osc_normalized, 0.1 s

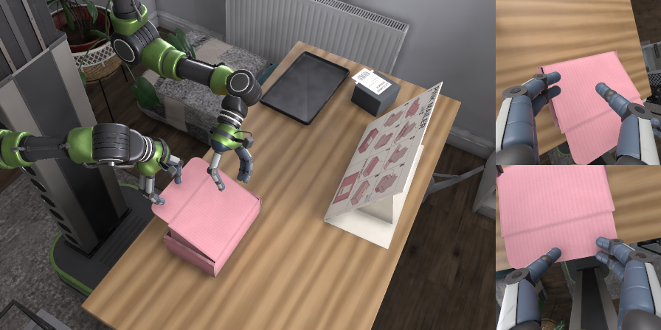R 358 -41 967, 23 1 -97, -15 -99 -4, 52, tips 0 -35 145, 12 34 147, -12 34 146. L 488 59 974, 37 -41 -83, -37 -89 27, 52, tips 0 35 145, 12 -34 147, -12 -34 147. Base. Camera 815 -491 1900, -27 53 -80, 87 50 3

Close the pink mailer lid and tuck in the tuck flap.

[-0.015, -0.002, -0.053, 0.003, 0.013, -0.002, 0.17, 0.000, 0.000, 0.000, 0.000, 0.000, 0.000, 0.000, 0.000, 0.000, 0.095, -0.061, -0.081, -0.021, 0.012, -0.088, 0.17, 0.000, 0.000, 0.000, 0.000, 0.000, 0.000, 0.000, 0.000, 0.000, 0.000, 0.000, 0.000]
